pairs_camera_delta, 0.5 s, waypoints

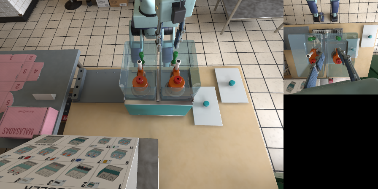R 100 -190 511, 7 41 91, 98 -21 2, 54. Base. Camera 780, -7 -41 -91

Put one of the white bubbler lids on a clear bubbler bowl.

position x=+156 y=+67 z=-34 rotation rx=-1.6 ry=-7.8 rz=-18.7 | base forward=+0 left=+0 turn_left=+0.0
